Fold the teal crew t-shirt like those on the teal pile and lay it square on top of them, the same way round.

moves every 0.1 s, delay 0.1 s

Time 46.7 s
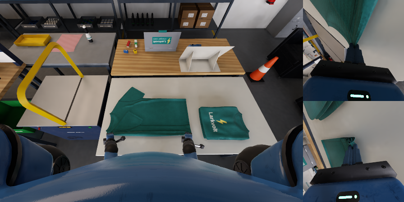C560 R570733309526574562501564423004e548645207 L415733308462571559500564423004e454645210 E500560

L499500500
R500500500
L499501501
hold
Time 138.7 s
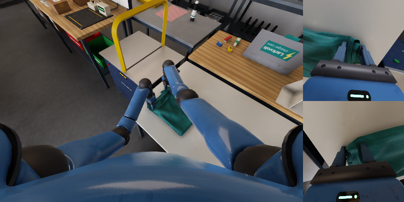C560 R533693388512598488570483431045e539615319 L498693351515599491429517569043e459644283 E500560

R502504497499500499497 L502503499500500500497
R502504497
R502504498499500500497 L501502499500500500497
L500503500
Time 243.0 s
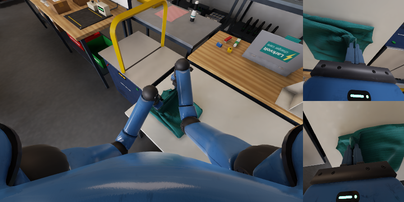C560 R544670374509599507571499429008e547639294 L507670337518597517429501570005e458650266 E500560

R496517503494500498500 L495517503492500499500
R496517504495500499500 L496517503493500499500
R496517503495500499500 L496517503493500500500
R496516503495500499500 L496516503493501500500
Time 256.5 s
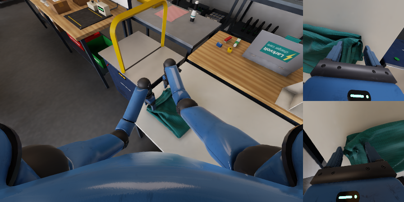C560 R534687383512599488570483430068e540624311 L496687346515598491430517570066e458646279 E500560

R500500500
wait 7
R499501500 L499500500
R497504503 L499503502
R495508504499499500500 L498506504499499500500
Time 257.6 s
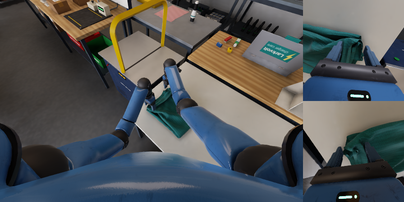C560 R534687383512599488570483430068e540624312 L496687346515598491430517570066e458646279 E500560

R496511503 L499509503
R499513501 L500511501
R500513499 L500511499
R500509499 L500506500
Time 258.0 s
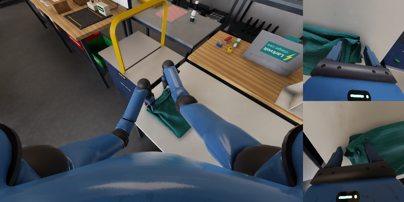C560 R533692384513598487570482431068e539621314 L496691347515598490430518569066e458646280 E500560

hold
R500505499
R500504499499500500500 L500501502
L500502501
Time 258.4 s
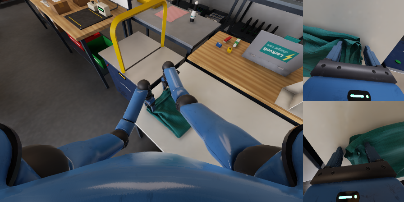C560 R532693385512599488570483431068e539621315 L496692347515598490430518569066e458646280 E500560

L500502500
L500502500
L500503500
hold
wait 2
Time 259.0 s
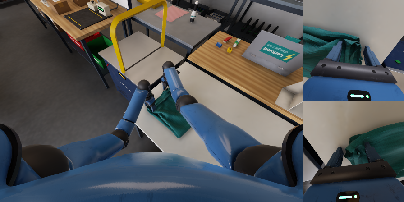C560 R532693385512599488570484431068e540621315 L496693348514599490430517569066e458646280 E500560

L500503500
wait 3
R502504498 L502503498 B501501500
R504504495 L504503496 B503503500
R507504493 L507503493 B506506500
R508504491 L509503491 B508508499
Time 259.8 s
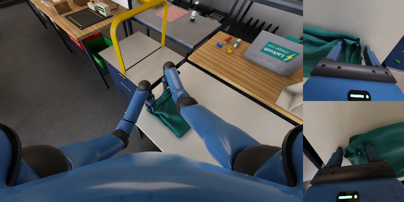C560 R533693384511599489570484431068e540622313 L497693347514599491430516569067e458646279 E500560

R509504490 L510503490 B509509499
R510504490 L510503490 B509509500
R511504490 L511503490 B509509500
R510504490 L510503491 B509508500
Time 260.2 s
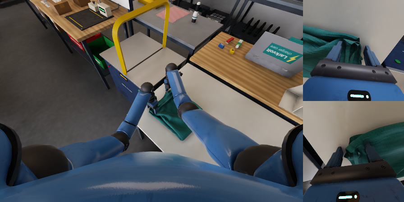C560 R538693380512599489571484431068e543628308 L501693343514599491429516569067e459647277 E500560

R508504492 L508503492 B507507500
R507504494 L507503495 B505505500
L504503497 B503503500
R502504498
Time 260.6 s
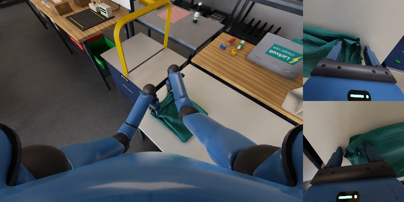C560 R540693377512599489571484431068e545631305 L504693340514599490429517569066e460647275 E500560

hold
L501503500
hold
hold
R500501501500500500500 L500501501500500500500
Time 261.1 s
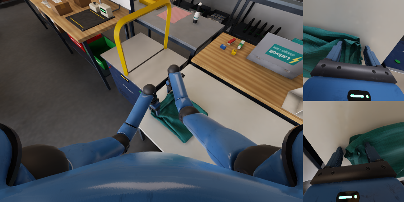C560 R540693377512599489571484431068e544631305 L504693340514599490429517569067e459647275 E500560

R500502501 L500502501
R501503500
R501504500 L501503500
hold
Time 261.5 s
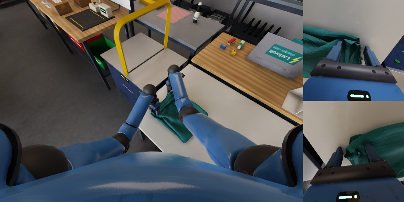C560 R540693377511599489571484431068e544632305 L504693340513599491429516569066e459647275 E500560

hold
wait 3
R501503500499500499497 L501503500499500499497
R501503500498501499500 L501503500499501498496
R501504500498501498500
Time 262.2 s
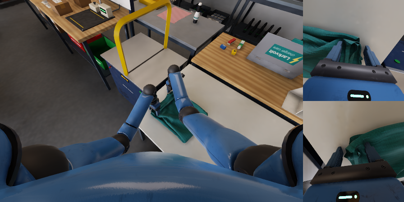C560 R540693377511599489571484431068e544631305 L504693340513599491429516569067e459647275 E500560

L501503500499500498500
R502504500499501499496 L501503500498500498497
R502504499
R502504499498501498500 L501504500499500499497
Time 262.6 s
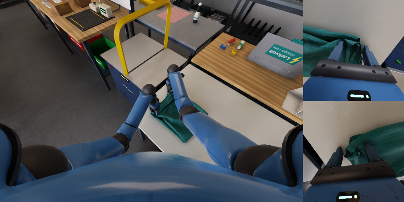C560 R540693377512599488570483431065e544631306 L504693340515598490430518569060e459647276 E500560

R502504499498500498497 L502504500499500499500
L502503499498500498497
R503504498498501499497
R503504498498501498500 L502503499499500498497
